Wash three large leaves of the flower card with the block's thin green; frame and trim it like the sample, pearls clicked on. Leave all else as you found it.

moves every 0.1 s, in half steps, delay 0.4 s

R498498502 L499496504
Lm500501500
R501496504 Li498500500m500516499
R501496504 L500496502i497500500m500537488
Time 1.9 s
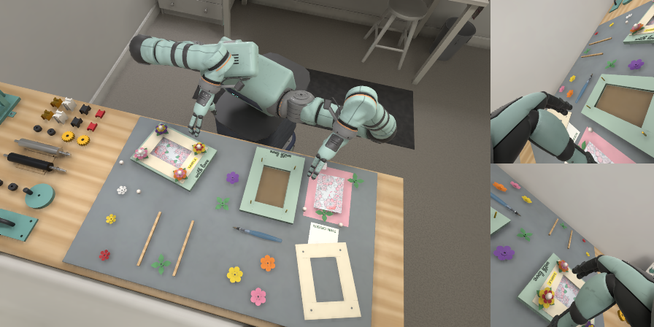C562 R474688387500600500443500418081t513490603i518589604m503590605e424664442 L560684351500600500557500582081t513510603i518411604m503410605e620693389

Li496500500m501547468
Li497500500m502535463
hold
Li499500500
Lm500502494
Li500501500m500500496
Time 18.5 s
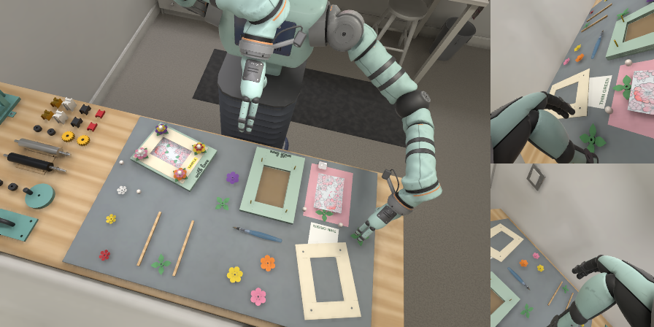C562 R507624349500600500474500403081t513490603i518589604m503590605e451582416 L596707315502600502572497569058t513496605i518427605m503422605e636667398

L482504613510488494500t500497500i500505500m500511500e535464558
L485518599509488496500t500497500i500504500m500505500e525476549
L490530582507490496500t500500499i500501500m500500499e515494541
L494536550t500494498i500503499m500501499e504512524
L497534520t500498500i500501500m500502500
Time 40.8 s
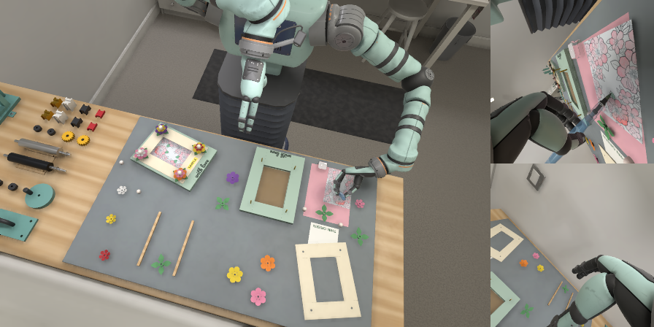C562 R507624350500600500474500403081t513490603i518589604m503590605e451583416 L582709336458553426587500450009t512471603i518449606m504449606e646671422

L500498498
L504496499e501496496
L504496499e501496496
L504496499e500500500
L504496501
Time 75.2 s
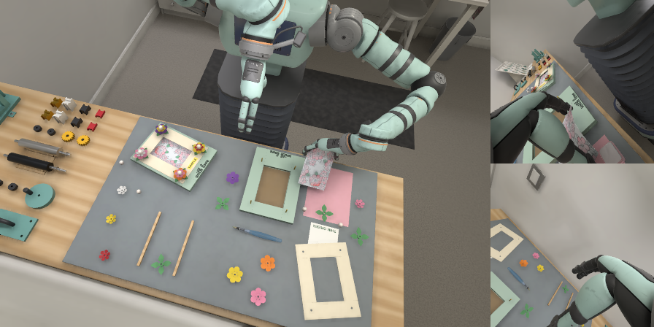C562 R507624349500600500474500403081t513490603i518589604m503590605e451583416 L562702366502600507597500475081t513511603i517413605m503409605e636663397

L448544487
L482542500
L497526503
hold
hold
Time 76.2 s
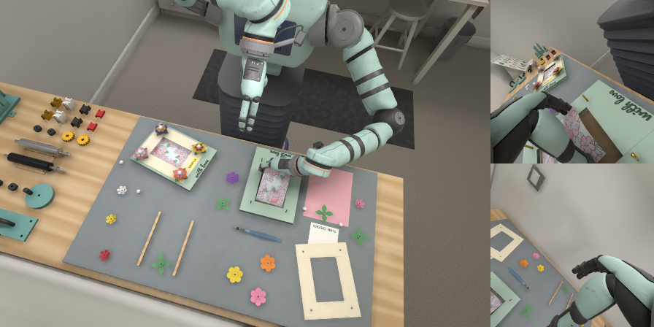C562 R507624350500600500474500403081t513490603i518589604m503590605e451583416 L533712358504599513597500475081t513511603i517413605m503409605e614675383

L499502506485498502500
L497502505485498502500
L497502503485498502500
L497504503485500502500
L497508503489500503500e500518515
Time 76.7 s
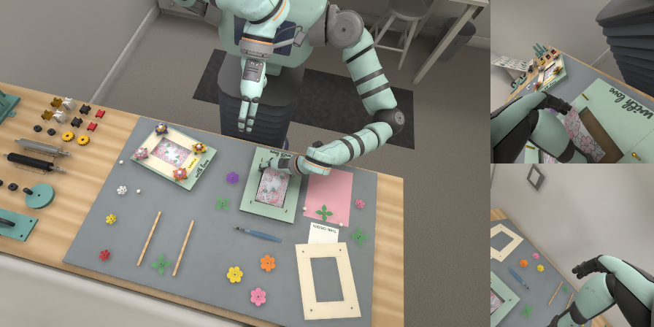C562 R507624350500600500474500403081t513490603i518589604m503590605e451583416 L533713358502600507597500475081t513511603i517413605m503409605e615676385

L497510503493500502500e499520512
L499512504
L499514504
hold
L500500502
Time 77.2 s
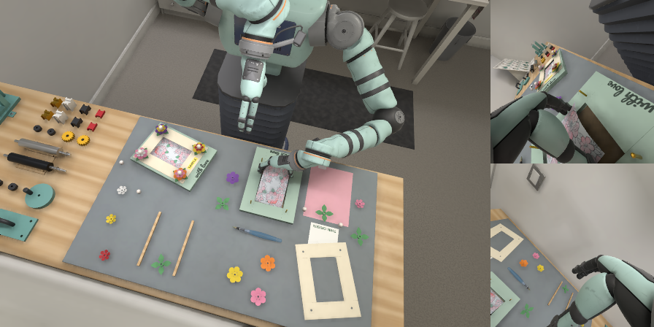C562 R507624349500600500474500403081t513490603i518589604m503590605e451583416 L532715358499600495597499476081t513511603i517413605m503409605e617680388

hold
hold
hold
hold
L498498501t500500499i500499499m500499499
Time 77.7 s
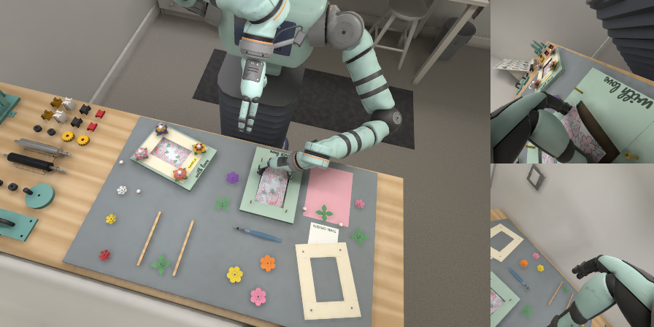C562 R507624350500600500474500403081t513490603i518589604m503590605e451583416 L532718358499600494597499476081t513511603i517413605m503409605e617681389

Lt500503498i500495497m500497498
Lt500505497i501491496m500495497
L499498504i501491496
L499496504t500503499i501493496
L500480502t500501500i500496498
L500464502i500497498
L500460502i500497498
L498464501i500497498
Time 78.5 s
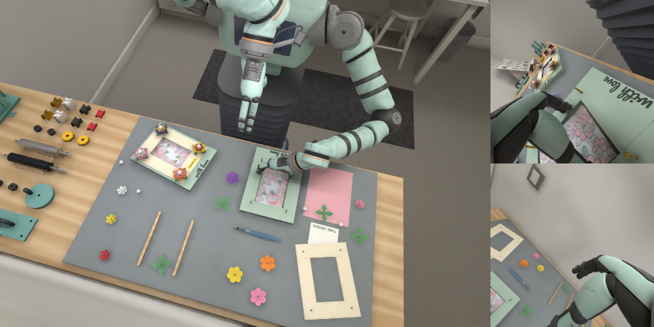C562 R507624349500600500474500403081t513490603i518589604m503590605e451583416 L532718358499600494597499476081t513516600i518408603m503405602e617681389

L497476503i500497498
Li500497498
L500498502i500497498
Li500497498
Li500497498
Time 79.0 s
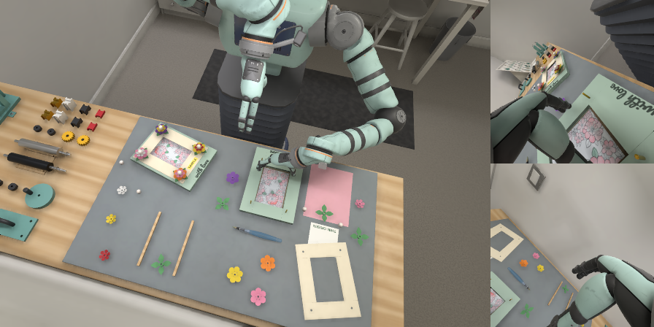C562 R507624350500600500474500403081t513490603i518589604m503590605e451583416 L532710358499600494597499476081t513517600i518408603m503404602e617676386

Li500497498
Li500497498m500501500
Lt500499501i499498499m500514501
Lt500497502i497500500m500540493
Lt500495503i496502501m501551474
Lt500495502m502541463
Lm502520469
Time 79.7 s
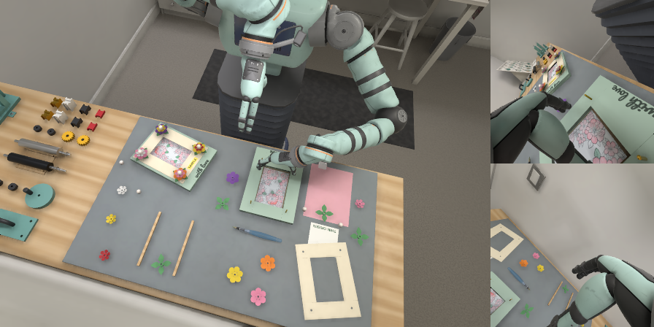C562 R507624350500600500474500403081t513490603i518589604m503590605e451583416 L532710358499600494597499476081t513517600i517408603m503405602e618676386

Lt500498501
hold
Lm500501498
L503490497500494500500t500494501i499510499
L508480485500484500500t500491500i499516492
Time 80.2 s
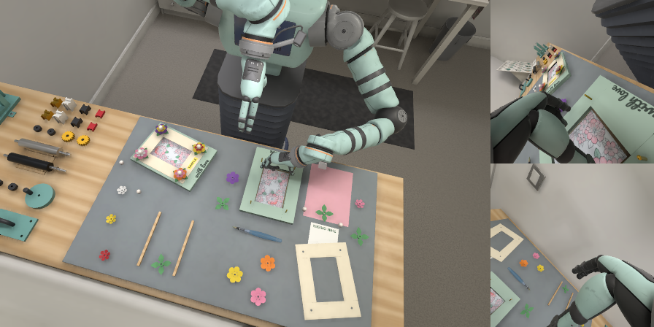C562 R507624350500600500474500403081t513490603i518589604m503590605e451583416 L532710358499600494597499476062t513511603i513411604m505462566e618676386

L516480469500470500500t500489495i500516488
L527486451500456502500t500488489i500504494
L532492440500448502500t500490490i500501498
L534496436502442500500t500494500i501506498m500500499e510500511
L535496435502440500500t499502500i500502497m500500499
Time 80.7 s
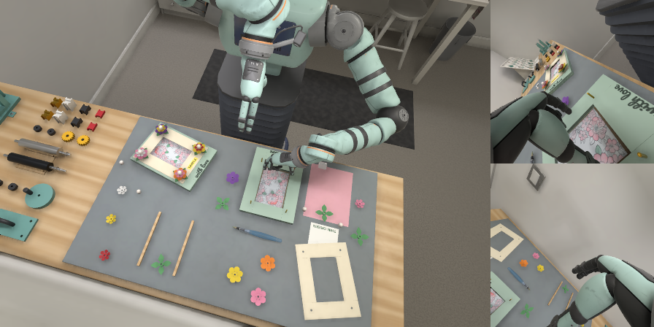C562 R507624350500600500474500403081t513490603i518589604m503590605e451583416 L534708355500600494599499485047t513503604i512425600m505463563e619674387

L535498435500440502500t500499499i500501500
L535498435500442502500t500490496i500506501m500500498
L535496433500442500500t500499496i500499499m500500501
L535496433500440500500t500498501i500504498m500500499
L535496435498440500500t500494500i501508496m500500498
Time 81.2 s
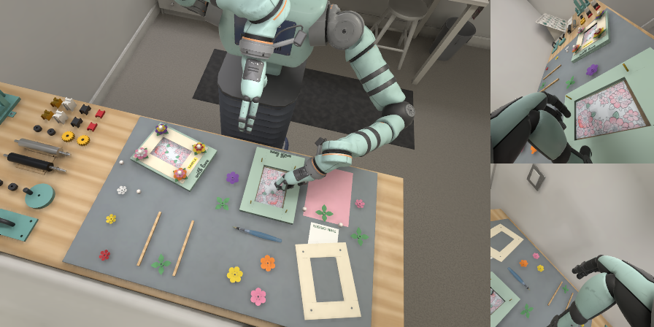C562 R507624350500600500474500403081t513490603i518589604m503590605e451582416 L543707337501600497593500537033t513493597i513431593m505463562e623673389

L535496435498440500500t500503499i500497500m500500501
L535496435500440502500
L535498433500440500500t500506498i499492501
L535500433500440500500
L532516438500444500500
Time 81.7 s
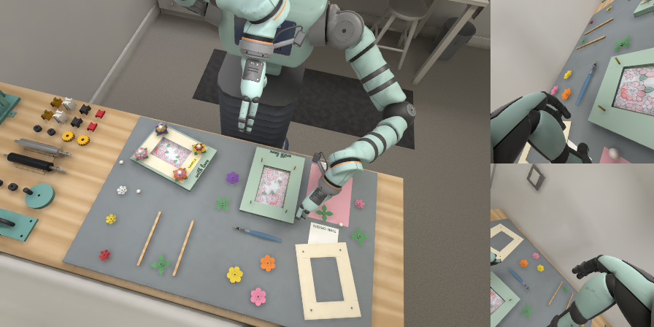C562 R507624349500600500474500403081t513490603i518589604m503590605e451582416 L554707318501600498559500581023t513486594i514438591m505463560e621672386

L528538445498450500500
L520548462498464500500
L508544484498482500500
L500532500
hold
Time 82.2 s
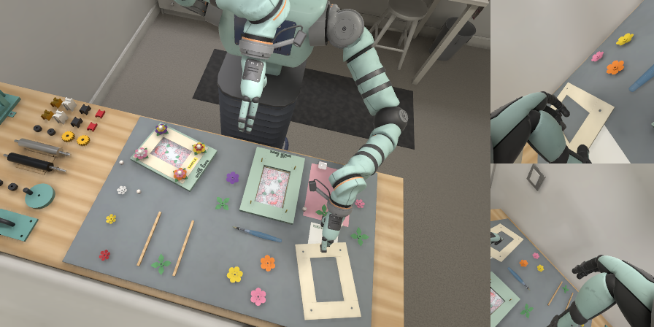C562 R507624349500600500474500403081t513490603i518589604m503590605e451582416 L564710300500600501507499600033t513492592i513429593m505463562e611673381

L497500503
hold
hold
L497512503
L497524503500502500500
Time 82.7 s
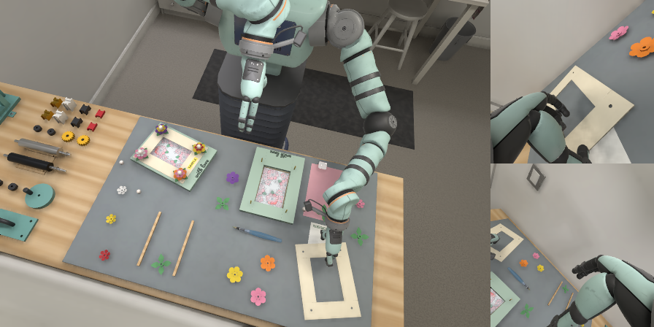C562 R507624350500600500474500403081t513490603i518589604m503590605e451582416 L566719296500600500495500600033t513492592i513429593m505463562e608676381

L499522504
L499516504
L499508504
hold
hold
